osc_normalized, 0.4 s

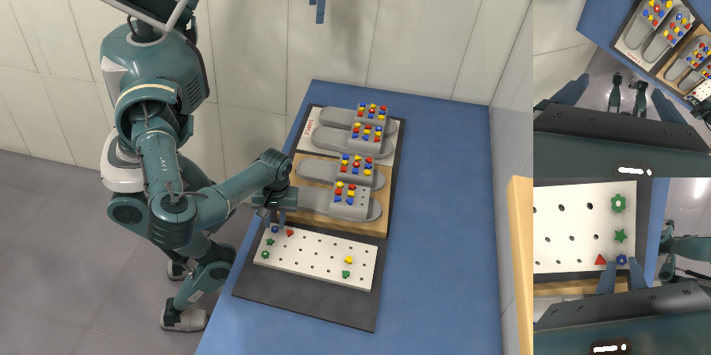R 317 -329 48, -1 1 -100, -98 20 1, 24. L 485 168 383, 0 0 -100, 0 -100 0, 110. Base. Camera 242 -1096 971, 5 71 -70, 100 -9 -1

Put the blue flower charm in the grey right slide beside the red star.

[0.002, 0.003, -0.063, 0.000, 0.000, 0.000, 0.56, 0.000, 0.000, 0.000, 0.000, 0.000, 0.000, -1.00, 0.000, 0.000, 0.000]
